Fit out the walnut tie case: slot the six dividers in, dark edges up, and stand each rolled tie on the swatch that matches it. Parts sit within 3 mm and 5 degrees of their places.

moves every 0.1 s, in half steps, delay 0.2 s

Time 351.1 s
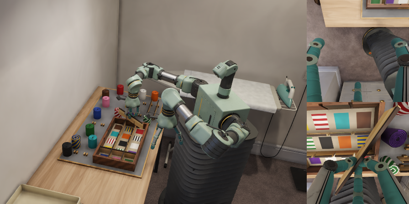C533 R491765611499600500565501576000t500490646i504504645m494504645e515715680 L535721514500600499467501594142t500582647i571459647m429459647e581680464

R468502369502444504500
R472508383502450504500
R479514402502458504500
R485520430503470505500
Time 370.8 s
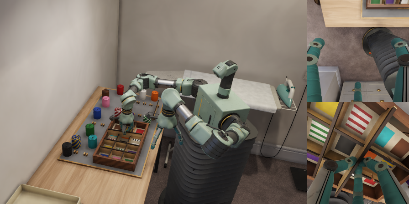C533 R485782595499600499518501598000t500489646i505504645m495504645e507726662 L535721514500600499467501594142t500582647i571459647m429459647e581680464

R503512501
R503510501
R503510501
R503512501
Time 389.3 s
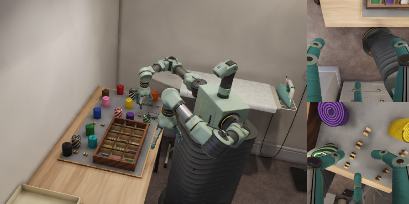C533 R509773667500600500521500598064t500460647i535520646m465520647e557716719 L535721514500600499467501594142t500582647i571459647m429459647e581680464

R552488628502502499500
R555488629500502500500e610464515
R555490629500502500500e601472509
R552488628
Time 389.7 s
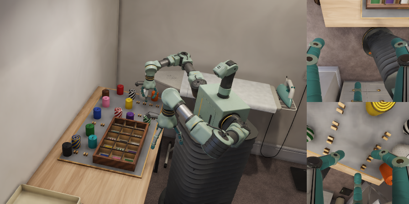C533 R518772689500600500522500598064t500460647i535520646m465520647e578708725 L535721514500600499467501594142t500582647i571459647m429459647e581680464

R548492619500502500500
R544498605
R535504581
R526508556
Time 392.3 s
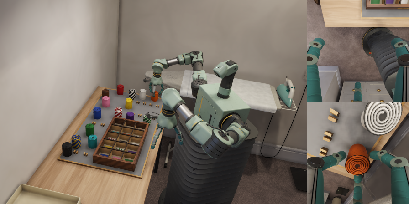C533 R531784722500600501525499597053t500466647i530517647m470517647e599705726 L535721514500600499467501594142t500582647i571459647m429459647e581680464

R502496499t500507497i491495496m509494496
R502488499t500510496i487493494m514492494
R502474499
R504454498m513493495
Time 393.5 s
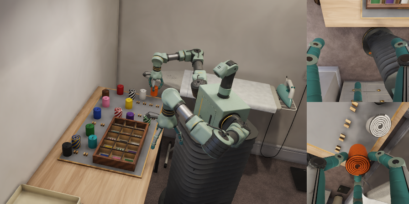C533 R528768714500600500524500597048t500468647i528516646m472516647e597701726 L535721514500600499467501594142t500582647i571459647m429459647e581680464

R457486372e395530491
R456486371e386540486
R456486371
R456486371
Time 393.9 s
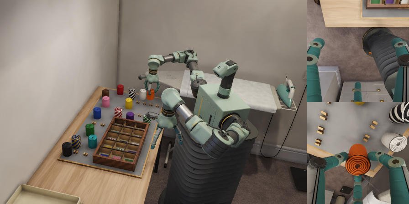C533 R520765695500600500524500597048t500468647i528516646m472516647e584705726 L535721514500600499467501594142t500582647i571459647m429459647e581680464

R457486372500500500500
R457486372
R457486372
R456486371
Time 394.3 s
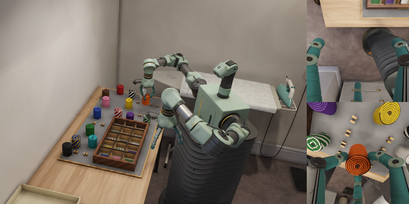C533 R512763673500600500524500597048t500468647i528516646m472516647e563713721 L535721514500600499467501594142t500582647i571459647m429459647e581680464

R456486371
R456486371
R457484372e389508397
R457486372e401494394
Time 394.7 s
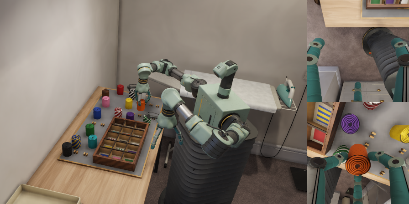C533 R504762652500600501524499597048t500468647i528516646m472516646e540721709 L535721514500600499467501594142t500582647i571459647m429459647e581680464

R457486372e409480394
R457486372e419476390
R458488376
R462490383
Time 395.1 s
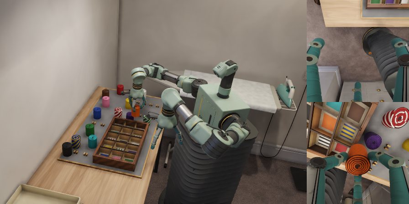C533 R496759630500600501524499597048t500468647i528516646m472516646e522721692 L535721514500600499467501594142t500582647i571459647m429459647e581680464

R466500397
R474516420
R481526445
R490532469
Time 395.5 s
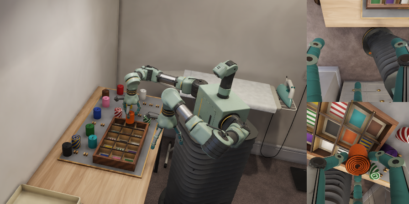C533 R489759610500600501524499597048t500468647i528516646m472516646e511719674 L535721514500600499467501594142t500582647i571459647m429459647e581680464

R498532486
R501524497
R502514499
R503506501
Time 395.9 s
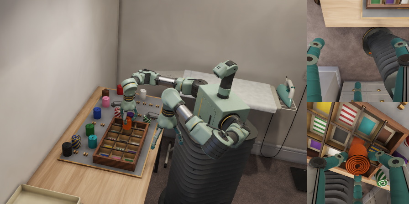C533 R486764603500600501524499597048t500468647i528516646m472516646e508722667 L535721514500600499467501594142t500582647i571459647m429459647e581680464

hold
Rm512492496
hold
hold
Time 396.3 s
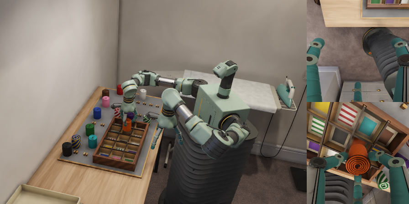C533 R486766603500600500524500597048t500468647i528516646m472516646e509723667 L535721514500600499467501594142t500582647i571459647m429459647e581680464

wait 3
R501498502
hold
hold
R503496501
hold
hold
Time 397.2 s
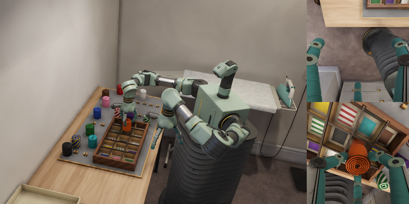C533 R486766603500600500524500597048t500468647i528516646m472516647e509723667 L535721514500600499467501594142t500582647i571459647m429459647e581680464

R502498499
R502502499
R504508498
R504514498
R504524498
R504534498
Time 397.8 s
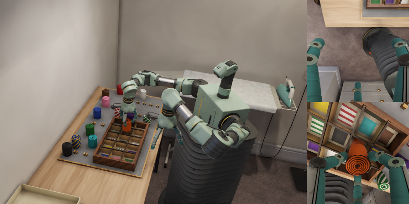C533 R486767603500600500524500597048t500468647i528516646m472516647e509724667 L535721514500600499467501594142t500582647i571459647m429459647e581680464

R503544501
R503548501
R503546501
R503540501e505534496
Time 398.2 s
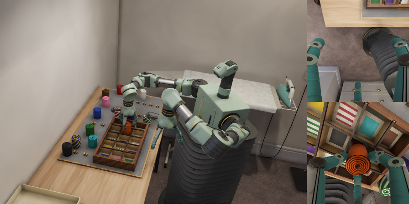C533 R486773603500600500524500597048t500468647i528516646m472516647e509727667 L535721514500600499467501594142t500582647i571459647m429459647e581680464

R503528501
R502516499
R502506499
hold
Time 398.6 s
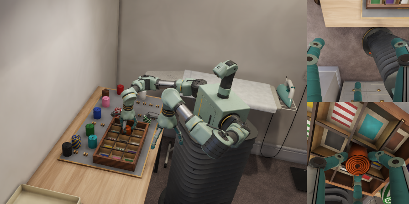C533 R486780603500600500524500597048t500468647i528516646m472516647e510732668 L535721514500600499467501594142t500582647i571459647m429459647e581680464

hold
Rt500508498i491494497m509495497
R503498501500502500500t500503499i497498499m503498499
Rt500499500i501500500m499500500
R503496501t500498500i502501500m498501500
R503488501t500497500i503502500m497501500
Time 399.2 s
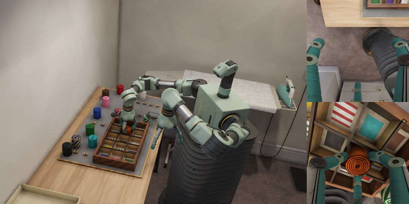C533 R486781603500600500524500597049t500468647i528516646m471516647e510733668 L535721514500600499467501594142t500582647i571459647m429459647e581680464

R503476501500498500500t500496500i503502500m496502500
R503458507t500494500i504503500m496503500
R506448517
R509446538
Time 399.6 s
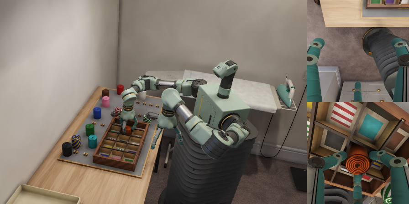C533 R486780603500600500525500597056t500464647i531518647m468517647e510732668 L535721514500600499467501594142t500582647i571459647m429459647e581680464

R513454562500502500500
R517468589
R521480612500504500500
R523490626500504500500
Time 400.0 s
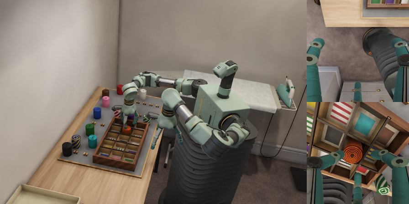C533 R487772608500600500524500597063t500460647i534520647m466520647e511727672 L535721514500600499467501594142t500582647i571459647m429459647e581680464

R523496632
R524498634500504500500e578494603
R526498633e585492598
R526498633e588486591
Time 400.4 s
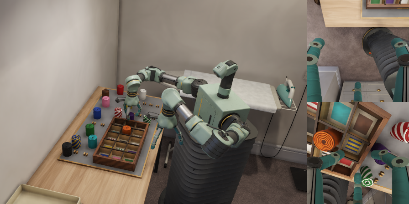C533 R491769628500600500526500596064t500460647i534520647m466520647e521724690 L535721514500600499467501594142t500582647i571459647m429459647e581680464

R526498633502504499500e588480581
R526498633
R526498633500504500500
R523496632500504500500
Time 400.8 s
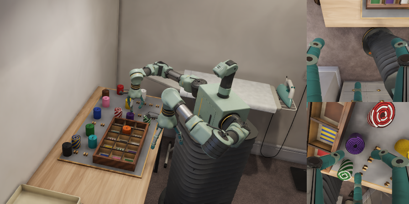C533 R494770650500600500528500596064t500460647i534520647m466520647e536722706 L535721514500600499467501594142t500582647i571459647m429459647e581680464

R525496631
R525496631
R526496633500502500500
R526498633500504500500
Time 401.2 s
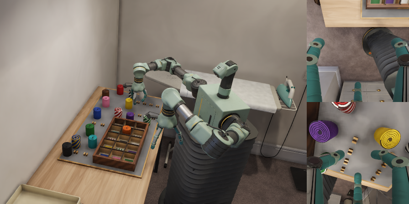C533 R498770673500600500530500595064t500460647i534520647m466520647e553717717 L535721514500600499467501594142t500582647i571459647m429459647e581680464

R526498633
R526498633503504501500
R525498631503504501500
R523500622
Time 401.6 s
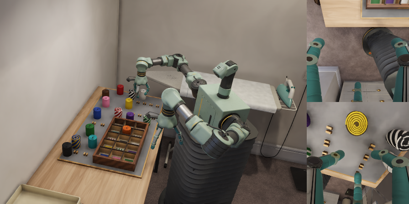C533 R502770695500600499532500595064t500460647i534520647m466520647e567712723 L535721514500600499467501594142t500582647i571459647m429459647e581680464

R522504609
R517508585500502500500
R513510562
R509510533
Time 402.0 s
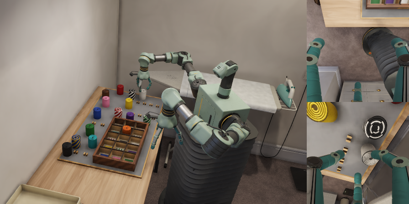C533 R506770717500600500533500594064t500460647i534520647m466520647e576708725 L535721514500600499467501594142t500582647i571459647m429459647e581680464

R505506515
R503504503
R503500501
hold
